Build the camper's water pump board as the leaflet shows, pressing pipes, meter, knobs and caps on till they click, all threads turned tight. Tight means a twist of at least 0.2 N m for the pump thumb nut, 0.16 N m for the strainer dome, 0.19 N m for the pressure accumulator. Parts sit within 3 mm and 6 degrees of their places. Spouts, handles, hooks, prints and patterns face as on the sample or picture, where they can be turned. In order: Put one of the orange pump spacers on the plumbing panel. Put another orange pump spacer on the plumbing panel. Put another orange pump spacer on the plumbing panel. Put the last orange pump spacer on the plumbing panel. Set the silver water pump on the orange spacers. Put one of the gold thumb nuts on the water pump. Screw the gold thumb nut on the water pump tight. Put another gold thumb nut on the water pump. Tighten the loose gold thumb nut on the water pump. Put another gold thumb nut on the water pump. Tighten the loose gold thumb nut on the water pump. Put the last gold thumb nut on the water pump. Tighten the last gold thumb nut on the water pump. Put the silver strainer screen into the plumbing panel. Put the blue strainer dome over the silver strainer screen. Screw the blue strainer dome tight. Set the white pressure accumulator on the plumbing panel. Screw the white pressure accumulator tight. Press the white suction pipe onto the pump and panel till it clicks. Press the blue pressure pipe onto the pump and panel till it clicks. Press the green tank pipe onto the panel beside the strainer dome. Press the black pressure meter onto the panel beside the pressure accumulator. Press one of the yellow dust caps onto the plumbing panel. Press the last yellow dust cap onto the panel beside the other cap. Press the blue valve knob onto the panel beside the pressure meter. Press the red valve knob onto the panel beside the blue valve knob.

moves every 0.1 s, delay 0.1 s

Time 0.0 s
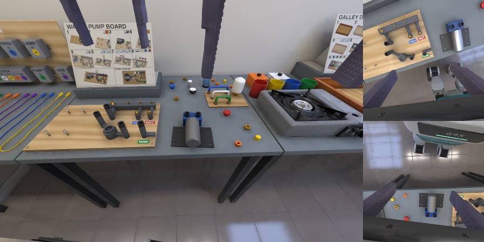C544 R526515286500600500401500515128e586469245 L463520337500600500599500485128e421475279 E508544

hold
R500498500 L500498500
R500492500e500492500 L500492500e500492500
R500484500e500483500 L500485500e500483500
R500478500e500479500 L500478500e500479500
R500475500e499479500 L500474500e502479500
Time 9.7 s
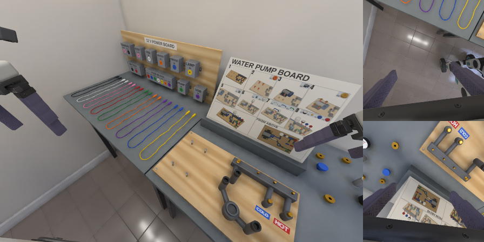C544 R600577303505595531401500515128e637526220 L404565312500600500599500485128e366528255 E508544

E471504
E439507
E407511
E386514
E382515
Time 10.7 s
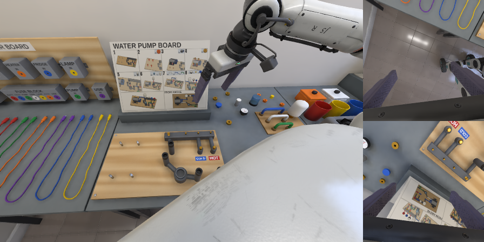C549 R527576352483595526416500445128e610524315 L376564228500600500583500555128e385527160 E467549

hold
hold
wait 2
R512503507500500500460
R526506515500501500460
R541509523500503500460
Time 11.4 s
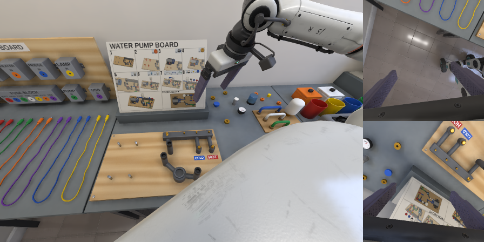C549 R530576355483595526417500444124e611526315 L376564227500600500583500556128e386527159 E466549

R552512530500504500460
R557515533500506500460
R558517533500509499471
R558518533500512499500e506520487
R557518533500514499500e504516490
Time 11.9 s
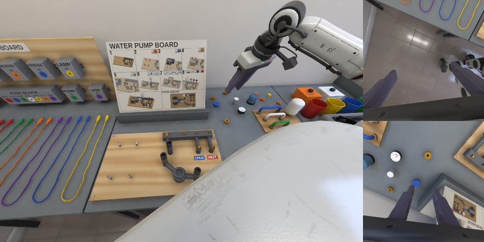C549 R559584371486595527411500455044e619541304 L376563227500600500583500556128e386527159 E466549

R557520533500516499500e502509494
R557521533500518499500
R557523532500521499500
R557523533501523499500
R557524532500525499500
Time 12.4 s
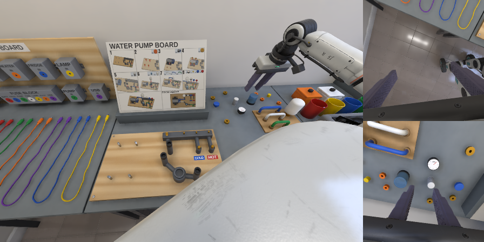C549 R591596389496596528401499487044e621545301 L376564227500600500583500556128e386527159 E466549

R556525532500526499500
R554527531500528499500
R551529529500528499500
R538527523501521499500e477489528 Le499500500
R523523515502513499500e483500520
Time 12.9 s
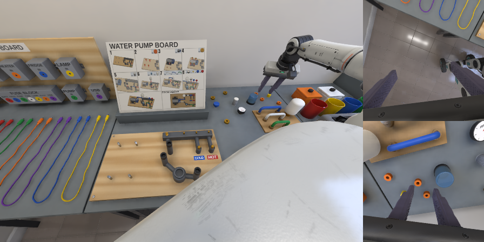C549 R620612405510596525407500536044e614534312 L376564227500600500583500556128e386527159 E466549

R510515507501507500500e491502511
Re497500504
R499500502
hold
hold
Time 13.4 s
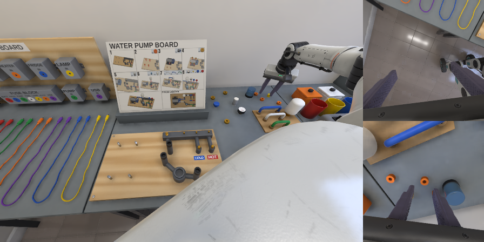C549 R624617407512596525410500544044e609534318 L376563227500600500583500556128e386526159 E466549

hold
R499510499
R498519497
R499522498
R500520500
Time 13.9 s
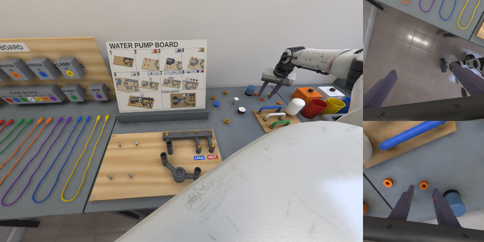C549 R624622407512596525410500544044e608535318 L376563227500600500583500556128e386526159 E466549

R500512500
R500504500
hold
R500500500500500500460
R500500500500500500460
R500500500500500500460
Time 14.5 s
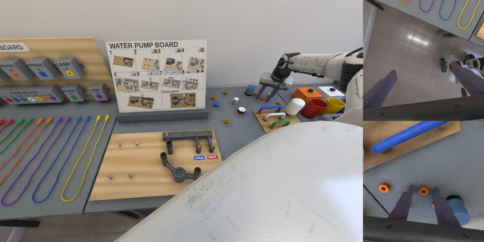C549 R624626407512596525410500544044e607536320 L376563227500600500583500556128e386526159 E466549

hold
R500500500500500500462
hold
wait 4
R496489497
R489480493
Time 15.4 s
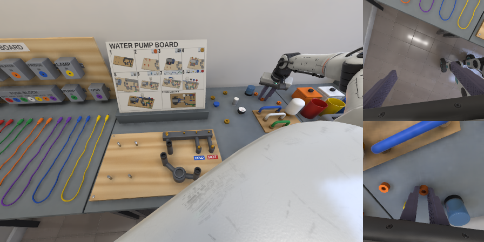C549 R624626407512596525410500544020e607536320 L376563227500600500583500556128e386526159 E466549

R475479484500499500500
R462483476499498500500
R453485471500498500500
R448486468500498500500
R445486467499498501500
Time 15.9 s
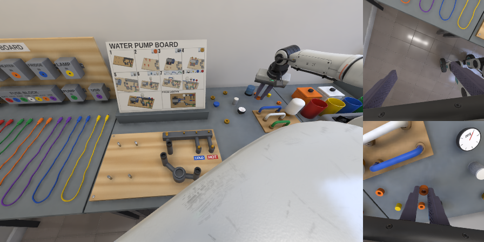C549 R608616397512596526409500542020e617537308 L376563227500600500583500556128e386526159 E466549

R444487468498497501500
R444488468
R443489468499498501500
R442489469499497501500
R442489469498497500500
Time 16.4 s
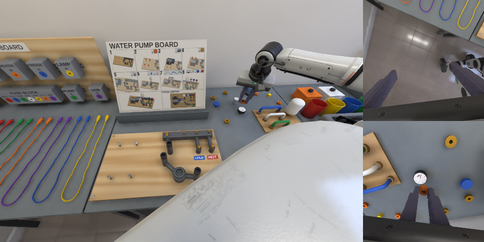C549 R577609379511596527408500538020e619538305 L376563227500600500583500556128e386526159 E466549

R441490470498497500500
R441491471
R441493471499498501500
R441495472499497501500e466485531
R440498474499497501500
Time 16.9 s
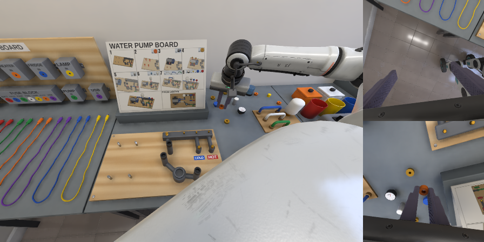C549 R545603363510596527406500534020e608533318 L376563227500600500583500556128e386526159 E466549

R440500475500497500500
R440502474
R440502476500498501500
R440503477499497501500e440491519
R439503477499497501500
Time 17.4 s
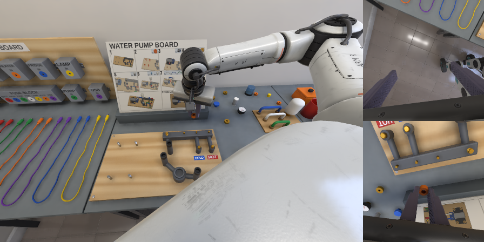C549 R512603349509596527405501530020e579526335 L376563227500600500583500556128e386526159 E466549

R439503478500497501500
R439504478500497501500
R439506479500498501500
R438507480500497501500
R438508482500497501500
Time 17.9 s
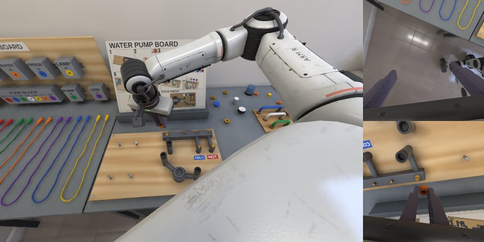C549 R478604337508596527403501525020e543525339 L376563227500600500583500556128e386526159 E466549

R438509483500497501500
R438510483500497501500
R441510485501497501500
R453509489
R467507493500498502500
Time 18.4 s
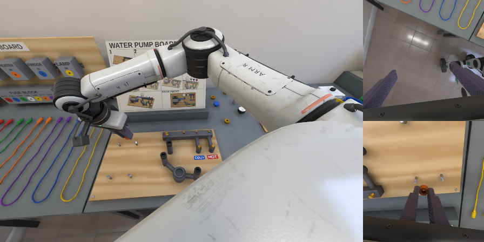C549 R444610326507596527402502521020e510531327 L376563227500600500583500556128e386526159 E466549

R483504498
hold
hold
hold
R501507502
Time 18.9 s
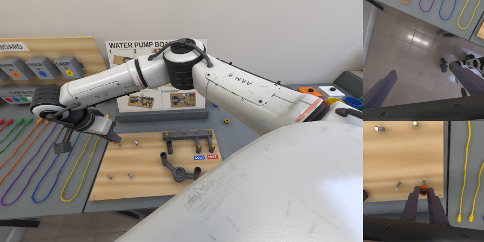C549 R434612324505596527402500519020e503533322 L376563227500600500583500556128e386526159 E466549

R501514502
R500517502501500500500
R500518501
R500517500
R500513500
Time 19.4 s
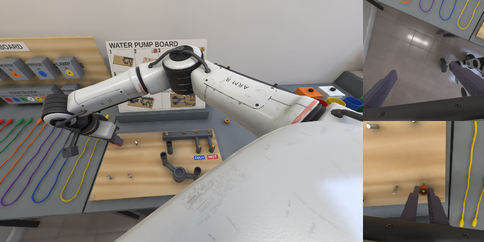C549 R435619325505596527402500519020e503537321 L376563227500600500583500556128e386526159 E466549

R500507500
hold
hold
R500501500500500500512
hold
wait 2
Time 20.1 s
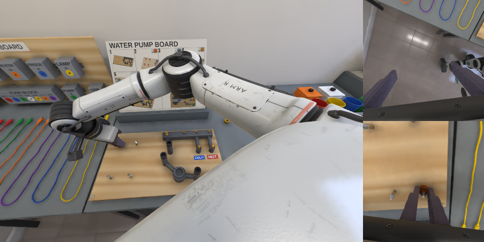C549 R435622325505596528402499519020e503539321 L376563227500600500583500556128e386526159 E466549

hold
hold
R500497500500501500500
R503486501499502500500
R508475503499504500512
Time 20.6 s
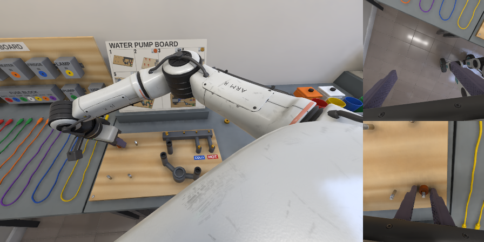C549 R435621325505596527402500520032e503539321 L376563227500600500583500556128e386526159 E466549

R523472507499510500500
R540474512497518501500
R553480517496524501500e544484527
R560485519496527501500
R562487519496529502500
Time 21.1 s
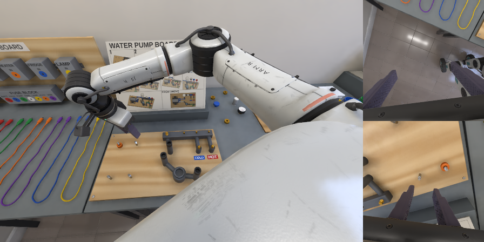C549 R454608331511597521413499548044e517530331 L376563227500600500583500556128e386526159 E466549

R562487520495529503500
R563488520496529503500
R563489520497529503500
R562489520497529503500
R562489520497530503500
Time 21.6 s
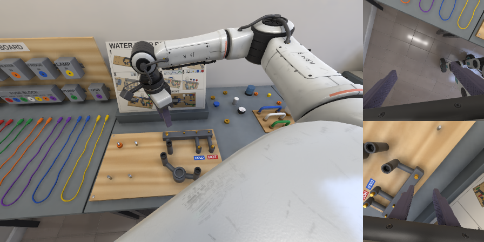C549 R489601342511599508451499587044e552528340 L376563227500600500583500556128e386526159 E466549

R562490520498529504500e564499488
R561490521499529504500e562499482
R561491521499529504500
R561493521499529504500
R561497521500528504500
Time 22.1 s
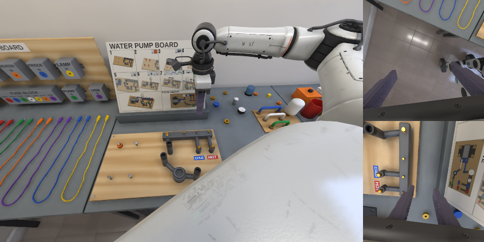C549 R523596354503600500506500600044e589529332 L376564227500600500583500556128e386527159 E466549

R561502522501528503500
R560506523502529503500
R560508523503529503500
R561509523503529503500
R561510523503528503500
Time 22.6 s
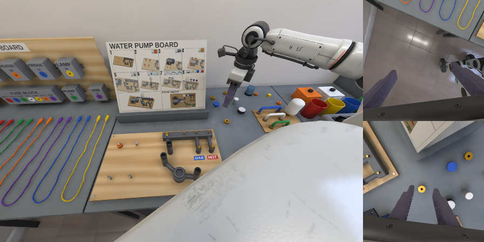C549 R557598366496600503558500581044e612534314 L376564227500600500583500556128e386527159 E466549

R561510523504528503500
R561510523504529502500e513506478
R562511523504529502500e509506483
R562511524505528502500e506505488
R562512524505528501500e504503492
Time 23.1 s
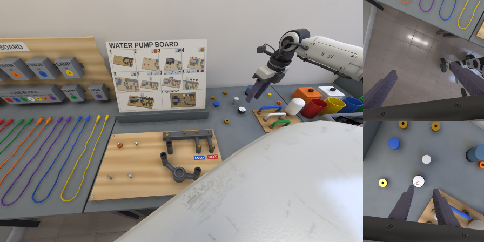C549 R591604379494599512592501538044e621537301 L376563227500600500583500556128e386526159 E466549

R561513523505528500500
R562514523505528499500
R562514523505528499500
R561515523505528499500
R558515523505527498500
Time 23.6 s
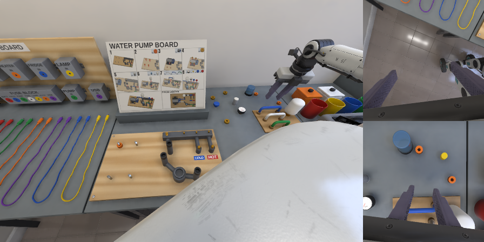C549 R626612391502598522599501484044e621537301 L376563227500600500583500556128e386526159 E466549

R547513518504522497500
R532510513503515498500
R516505508502507499500
hold
hold
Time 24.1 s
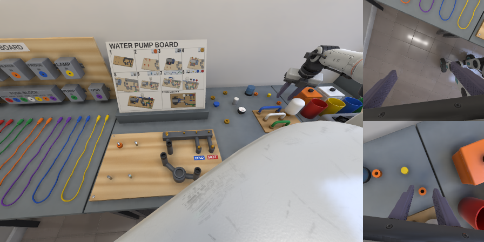C549 R645617398511596525590501456044e614537312 L376563227500600500583500556128e386526159 E466549

hold
hold
hold
R500509500
R500519499
R499522499
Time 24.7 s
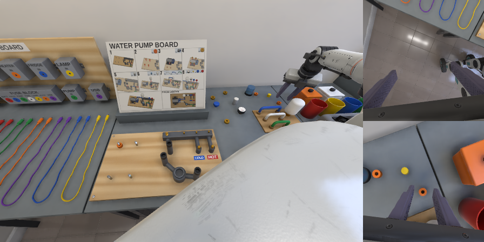C549 R645618399512596525590500456044e614537312 L376563227500600500583500556128e386526159 E466549

R499520500
R499512500
hold
hold
R500500500500501499460
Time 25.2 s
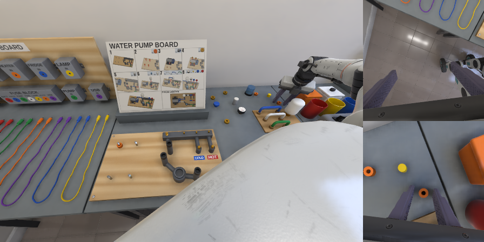C549 R645627398512596525590500456044e612539315 L376563227500600500583500556128e386526159 E466549

R500500500500501499460
R500500500500500500460
hold
hold
R500500500500500500470
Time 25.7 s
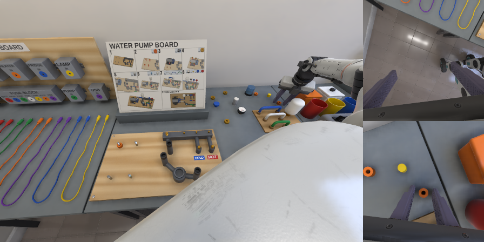C549 R645627398512596525590500456029e612539314 L376563227500600500583500556128e386526159 E466549

hold
hold
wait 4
R500489500
R500476500
R500466500
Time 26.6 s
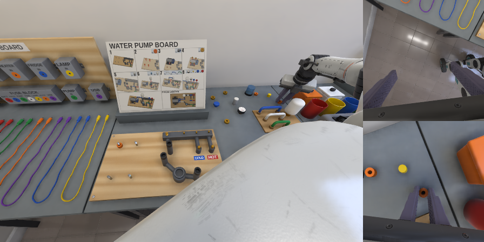C549 R645623398513596525590500456021e612538313 L376563227500600500583500556128e386526159 E466549

R500461500
R500465500
R500473499
R500486500
R500496500
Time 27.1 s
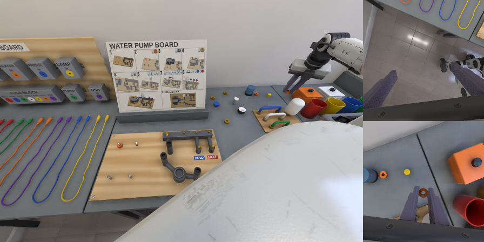C549 R645605398512596525590500456021e616536309 L376563227500600500583500556128e386526159 E466549

hold
hold
B499500501
B493500505
B482500512
B470499521
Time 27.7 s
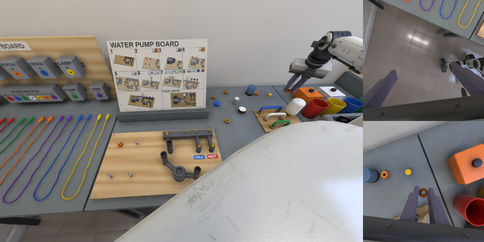C549 R645605398513596524590500456021e616536309 L376563227500600500583500556128e385526160 E466549

R501499499 L501499497 B459499530
R500500500 B450499537
B443498541
R500499500 B439497544
L501499499 B438497545
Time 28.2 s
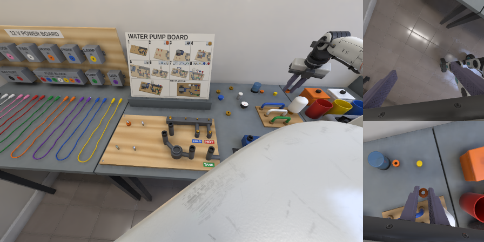C549 R645605398513596525590500456021e616536311 L376564227500600500583500556128e383527164 E466549

B439497544
B442498542
B449498538
B457499532
B467499524
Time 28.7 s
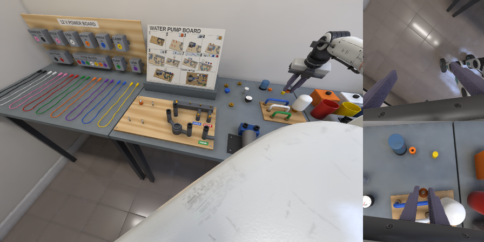C549 R645605399512596525590500456021e615536311 L375563227500600501583500556128e384527163 E466549

R500501500 L500501502 B478499516
R501501500 B491500507
hold
hold
R499500500 L499500501
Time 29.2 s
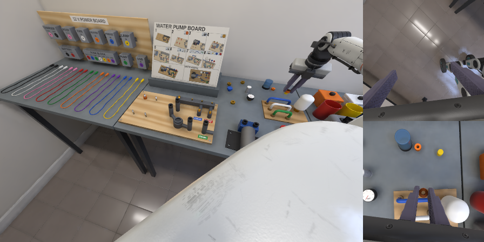C549 R645605398512596525590500456021e616536309 L376564227500600500583500556128e386527158 E466549

hold
hold
hold
R495490500
R488481498
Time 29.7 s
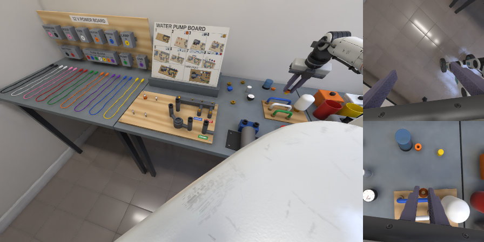C549 R645605398512596525590500456021e616536309 L376563227500600500583500556128e386526159 E466549

R472483496500499500500
R455489495
R443493493499497500500
R438495492499495501500
R435496493499494501500
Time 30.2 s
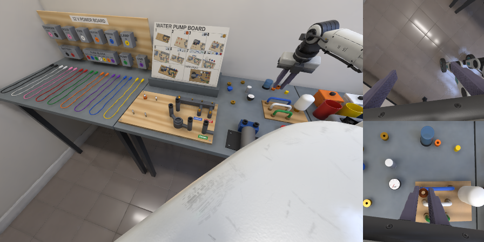C549 R623597396512596526591499459021e620536304 L376563227500600500583500556128e386526159 E466549

R434496492499493501500
R434496492500492501500
R434497493500490501500
R433497493499489501500
R434498492499489501500
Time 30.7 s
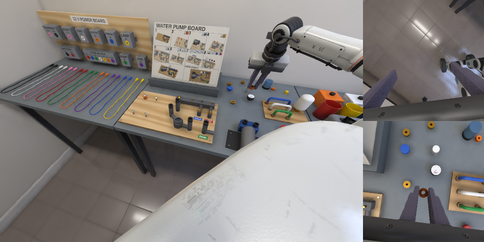C549 R586595392508596527596500474021e618535307 L376563227500600500583500556128e386526159 E466549

R434498492499488500500
R434498493500488500500
R435499493500488501500e477494524 Le500500501
R435500492500487501500e474493524
R434499492500486501500e471493524
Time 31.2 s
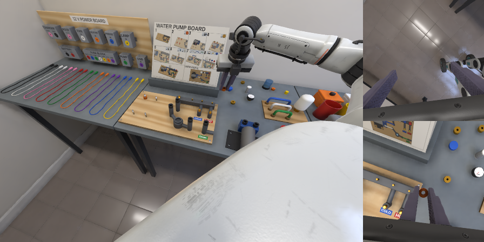C549 R550594387502596528600500496021e607534319 L376564227500600500583500556128e386527159 E466549

R434501492499487500500
R434500493500487501500
R435501492500487501500
R435502492500488501500
R435502493500489501500
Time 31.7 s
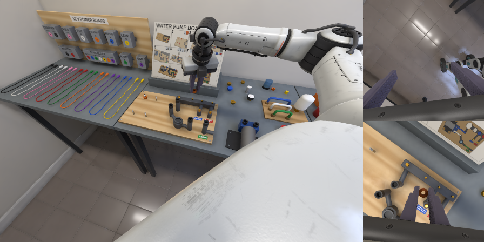C549 R513594383494596527598500521021e587531333 L376563227500600500583500556128e386527159 E466549

R435504493500489500500e450498515
R435507492501489500500e449498511
R436512492501491501500e449502507
R438516493500492501500
R438518493500493501500
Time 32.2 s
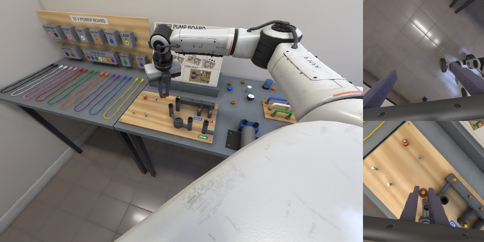C549 R477599378490596525592500540021e559531340 L376563227500600500583500556128e386527159 E466549

R438519493501494501500
R438519493501495501500
R441519493501497501500
R454516495
R469512498501499501500
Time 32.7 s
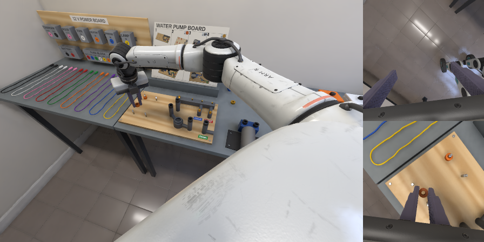C549 R443609374487596523588500548021e526537335 L376563227500600500583500556128e386527159 E466549

R485506500
hold
R500500501
hold
hold
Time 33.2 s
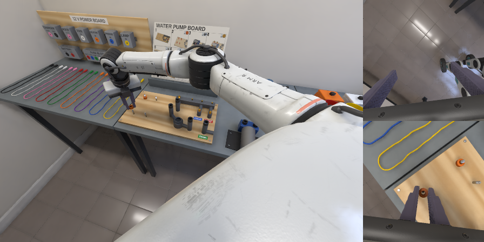C549 R437612374486596524587500549021e516540331 L375563227500600500583500556128e386527159 E466549

R500507500
R500514501
R500518501
R500519500
R500517500
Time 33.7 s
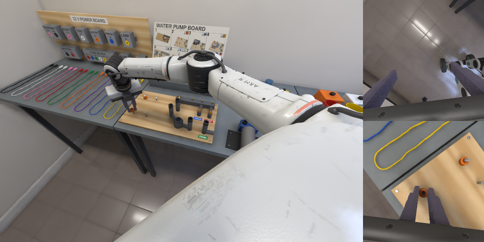C549 R437618374486596524587500549021e516542330 L376563227500600500583500556128e386527159 E466549

R500514500
R500508500
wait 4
R500501500500500500511
hold
hold
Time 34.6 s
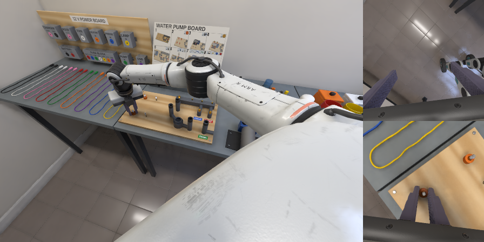C549 R437623374486596524587500549021e515545329 L376563227500600500583500556128e386527159 E466549

hold
hold
hold
R500493500
R500481500
R500469501
